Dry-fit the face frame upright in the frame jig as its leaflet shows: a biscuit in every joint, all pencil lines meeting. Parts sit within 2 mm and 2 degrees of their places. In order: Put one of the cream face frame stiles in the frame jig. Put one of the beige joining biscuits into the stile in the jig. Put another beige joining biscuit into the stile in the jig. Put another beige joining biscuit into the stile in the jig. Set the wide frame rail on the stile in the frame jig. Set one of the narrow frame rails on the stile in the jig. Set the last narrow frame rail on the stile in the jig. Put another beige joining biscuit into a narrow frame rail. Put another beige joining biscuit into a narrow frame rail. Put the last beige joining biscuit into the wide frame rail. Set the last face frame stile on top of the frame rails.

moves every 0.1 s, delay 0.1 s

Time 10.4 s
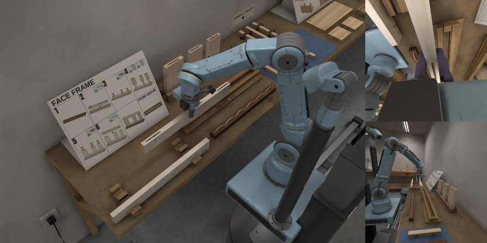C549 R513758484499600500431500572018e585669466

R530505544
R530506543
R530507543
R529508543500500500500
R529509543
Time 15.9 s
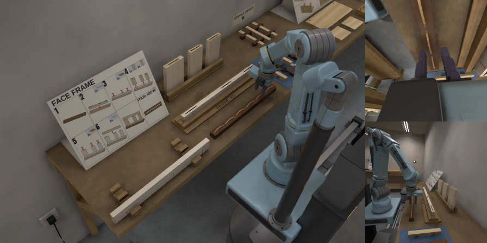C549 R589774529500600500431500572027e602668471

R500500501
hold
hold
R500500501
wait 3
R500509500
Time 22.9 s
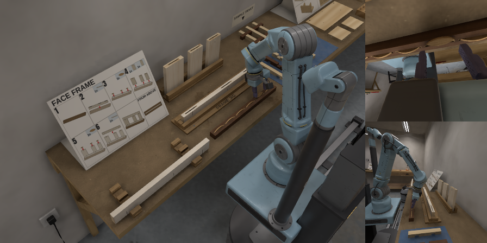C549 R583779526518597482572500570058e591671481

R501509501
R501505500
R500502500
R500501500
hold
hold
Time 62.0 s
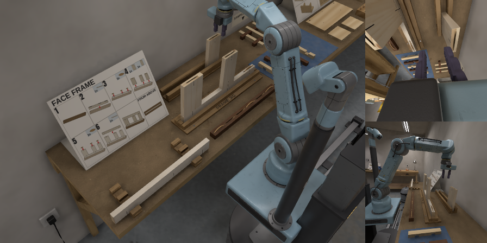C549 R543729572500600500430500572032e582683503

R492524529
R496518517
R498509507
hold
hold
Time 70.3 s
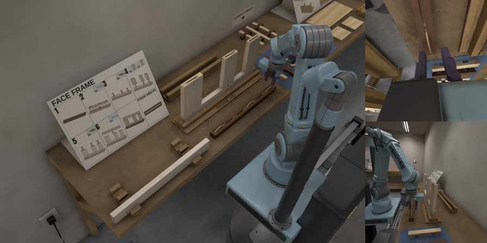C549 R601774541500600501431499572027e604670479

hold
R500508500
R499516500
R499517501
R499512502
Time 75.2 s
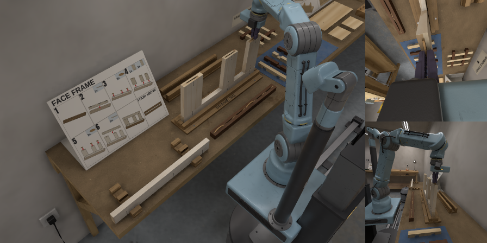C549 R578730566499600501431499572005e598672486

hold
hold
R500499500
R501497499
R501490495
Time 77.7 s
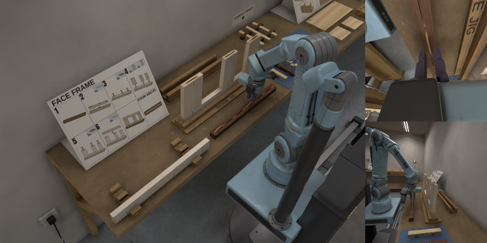C549 R577774518499600501431499572014e601667463

R499517501
R499517502
R499511502
R499506500
hold
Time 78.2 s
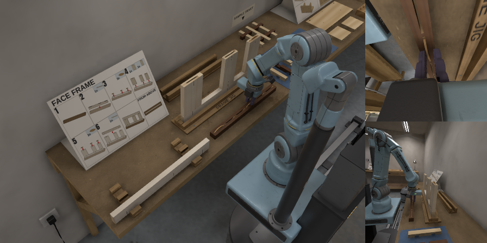C549 R576781519499600501431499572014e599668470

R500500500
hold
R500500500500500500486
hold
hold
hold
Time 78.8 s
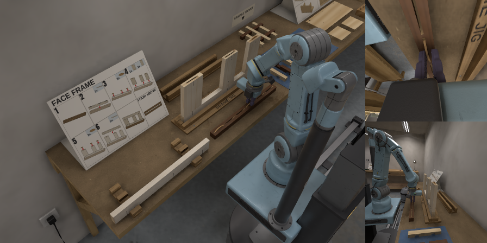C549 R576781518499600501431499572004e599668470

hold
hold
R501497500
R500484500
R500468500
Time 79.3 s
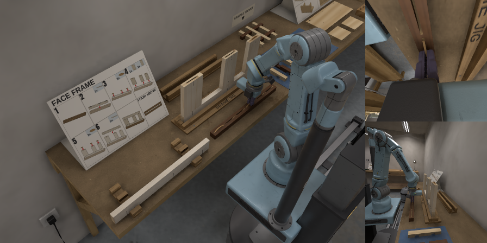C549 R576780519499600501431499572003e600668468

R499455501
R497448503
R494446505
R491446507
R487448511
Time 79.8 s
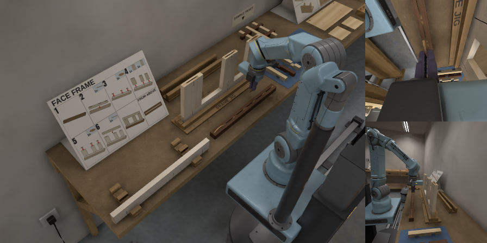C549 R574754520499600501431499572002e605666452

R484449514
R479453518
R474457521
R468466527
R465476529
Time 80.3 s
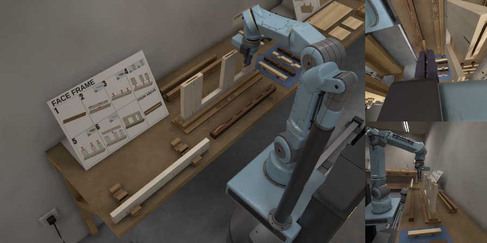C549 R563728529499600501431499572002e602666460

R468490527
R476502520
R487505511
hold
R500500500
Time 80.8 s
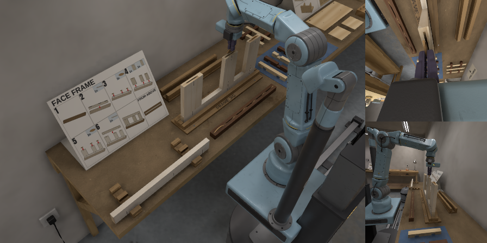C549 R551724539499600500431499572002e596668471

hold
R500501500
R500504500
R500508501
R500509501
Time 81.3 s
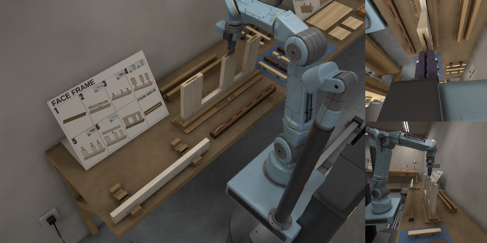C549 R551726539499600500430499572002e596668471

R500509500
R500508499
R500506500
R500503500
hold
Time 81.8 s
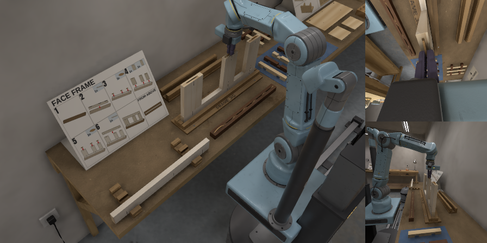C549 R551729539499600501431499572002e596668471

hold
R500502501500500500510
R500502501500500500508
hold
hold
R500499499
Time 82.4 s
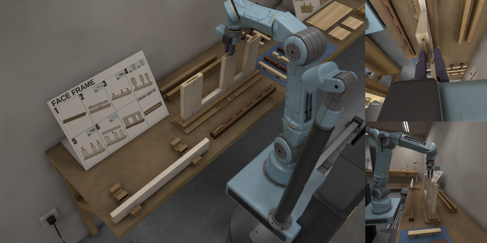C549 R551730540499600501431499572014e595669471

R501498499
R501495498
R500487493
R497481485
R494485470
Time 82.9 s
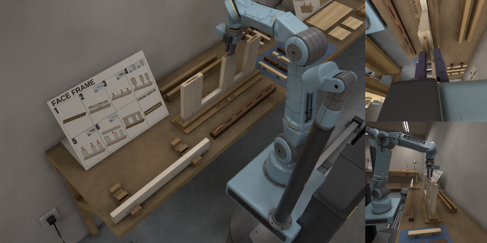C549 R551726537499600501431499572014e597668468

R491493457
R491501451
R491508452
R491515454
R491520454
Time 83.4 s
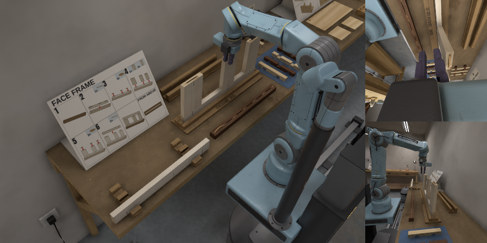C549 R546725513499600501431499572014e603666453

R492525458
R492530461
R493536466
R494539470
R495542476
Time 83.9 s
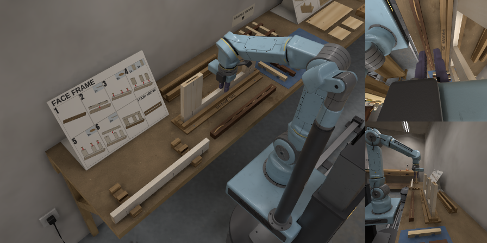C549 R542742492499600501431499572014e606666447

R497546480
R498547486
R498546491
R499541495
R500533497
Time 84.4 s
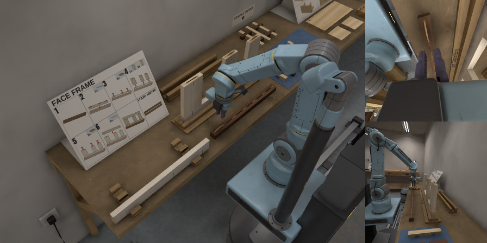C549 R540768483499600500431499572014e598667456

R500518498
R500505500
hold
hold
R499509501
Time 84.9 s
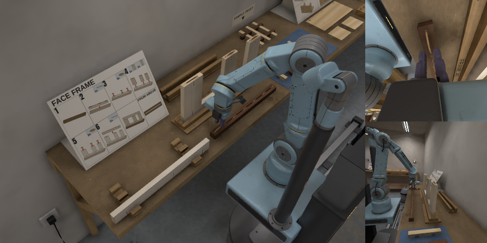C549 R540774483499600500431499572014e595667459

R499517501
R499517501
R499512501
R499506501
hold
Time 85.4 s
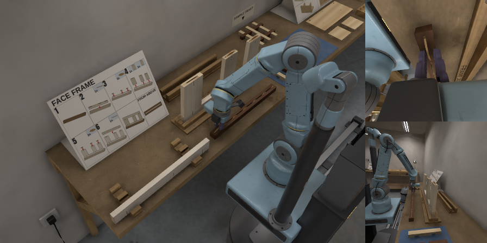C549 R540781483499600500431499572014e590668464

hold
hold
R500500500500500500486
hold
hold
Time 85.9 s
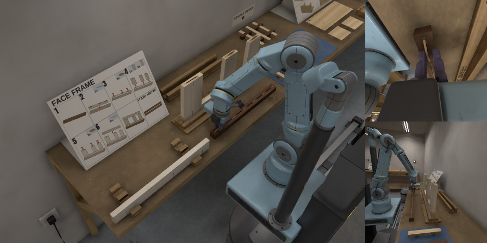C549 R540781483499600500431499572004e590668464

hold
hold
hold
R500498500
R500487500
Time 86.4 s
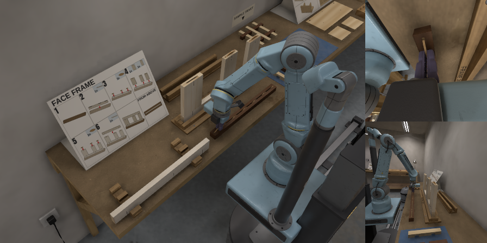C549 R540781483499600500431499572002e590668464

R500473500
R499461501
R497455502
R495453503
R493453504
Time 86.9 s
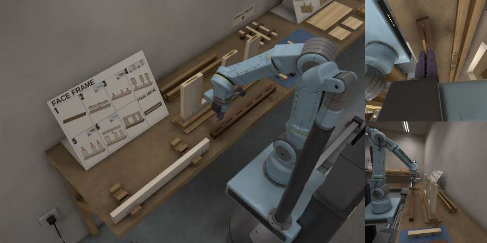C549 R538760484499600501431499572002e601666452

R490454506
R487454508
R484456511
R480458513
R475462516
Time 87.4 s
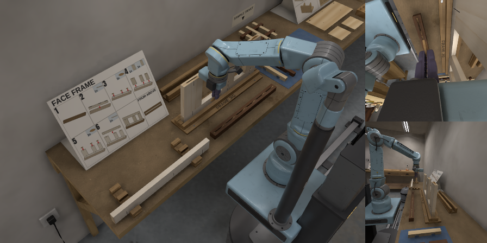C549 R531735489499600501431499572002e602666451

R471467519
R467475522
R465484523
R470496519e475507531
R478505514
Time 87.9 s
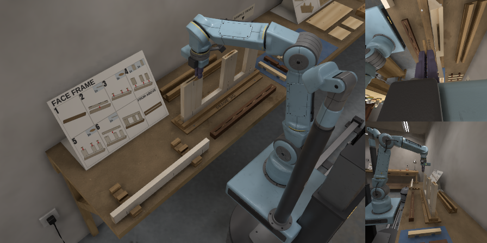C549 R514723499499600500430499572002e589668466

R488505508500500500500
hold
hold
hold
R500505501
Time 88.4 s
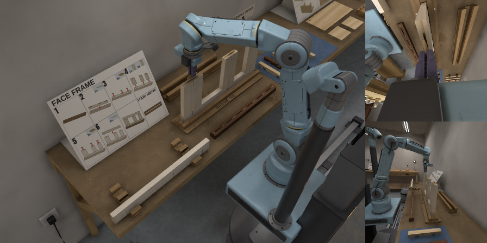C549 R511724501499600500430499572002e587669469

R501509501
R500509501
R500508500
R500508500
R500507500
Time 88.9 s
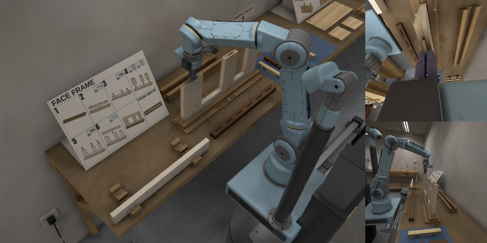C549 R511729502499600500430499572002e586670470

hold
hold
hold
R500502500500500500526
hold
hold
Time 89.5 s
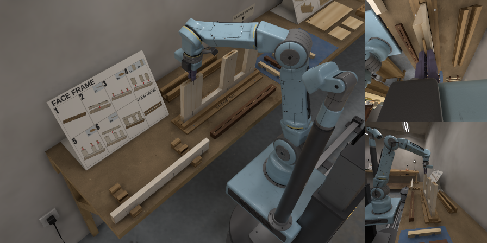C549 R511730502499600500431499572011e586670470

hold
hold
hold
R501498499
R501497499
R500491496
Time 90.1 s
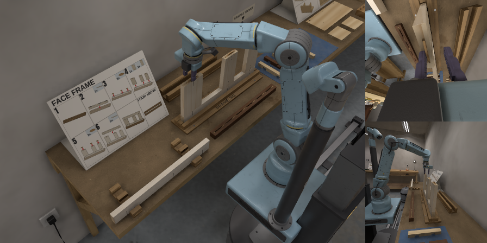C549 R512729501499600500431499572032e587669469

R498483490
R494483478
R488491464
R485501454
R485507451
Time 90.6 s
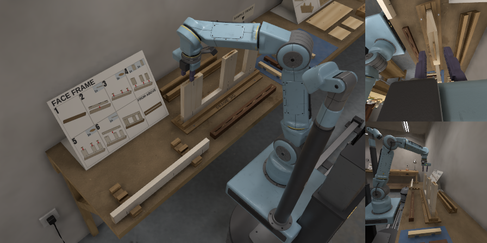C549 R508723489499600500431499572032e586669465

R486511452
R486513453
R485515452
R486517454
R486519456
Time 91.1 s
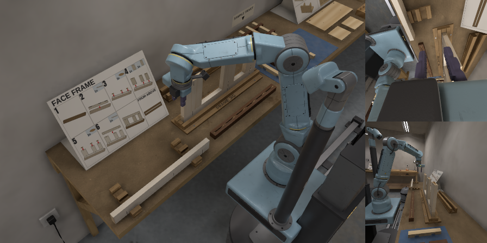C549 R500730462499600500430499572032e581670463

R486521455
R487523456
R487525457
R487528459
R488531462
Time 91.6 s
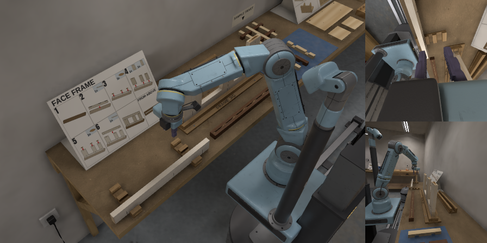C549 R493743438499600500431500572032e567674461

R490534465
R491538469
R493538478
R496533487
R498523494
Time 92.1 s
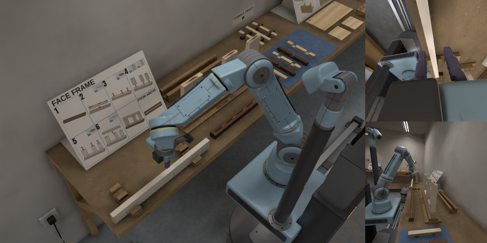C549 R488763422500600500431500572032e553681458

hold
R500502501
R500500501
hold
R500505500
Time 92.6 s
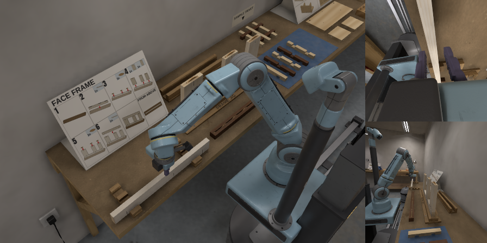C549 R487767421499600500431500572032e552682458

R500514501
R500521501
R500522501
R499518501
R499514501
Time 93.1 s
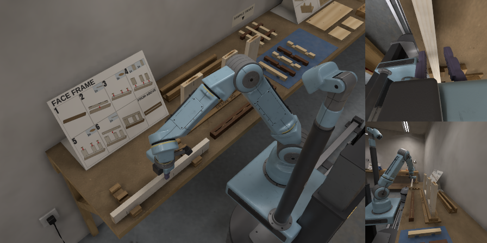C549 R487776421499600500431500572032e548685458

R499508501
hold
hold
hold
R500500500500500500468
hold
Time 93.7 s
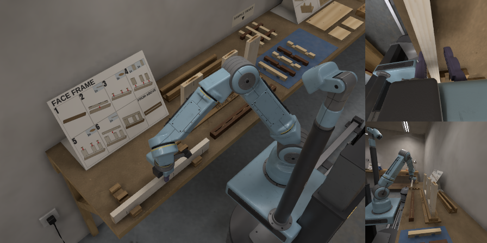C549 R487779422499600500431500572032e547685458

hold
hold
hold
hold
R500492500
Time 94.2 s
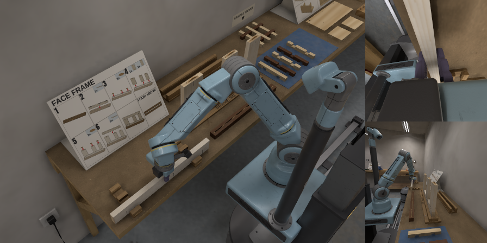C549 R487779422499600500431500572018e547686458

R500479501
R503466506
R508458514
R512457522
R516461529
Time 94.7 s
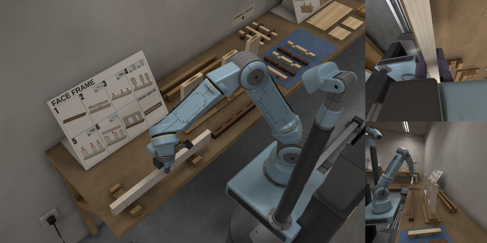C549 R489763426499600500431500572018e558678460

R518465534
R519468535
R519471537
R521472539
R522474540
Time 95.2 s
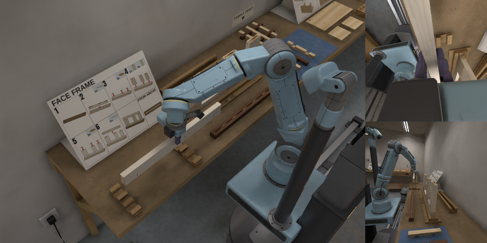C549 R499745445499600500430500572018e579670461

R521475540
R521476540
R522477541
R522479541
R522479543
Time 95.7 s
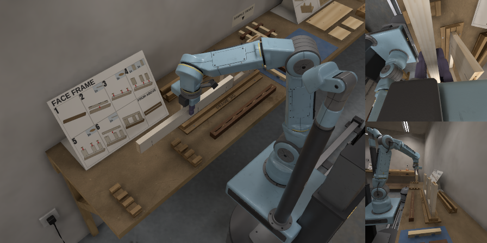C549 R512732468499600500430499572018e593667457

R522480542
R522481542
R522482543
R523483544
R523485544
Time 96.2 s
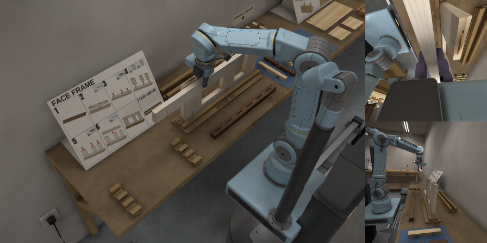C549 R524722491499600500430499572018e598667456

R523486544
R523488544
R524489545
R524493545
R524497544
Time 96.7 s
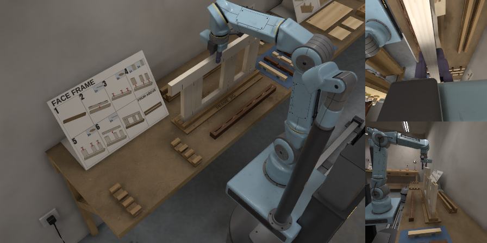C549 R537715516499600500430499572018e597667462

R520504538
R514513527
R507514515
R503506505
hold
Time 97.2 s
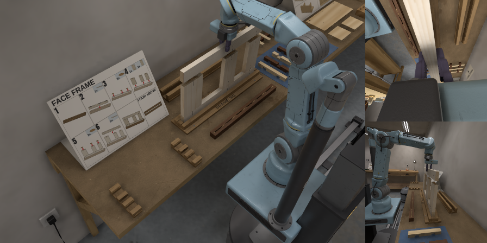C549 R545719531500600500430499572018e596668467

hold
R500500500
R500501500
R500504500
R500507500
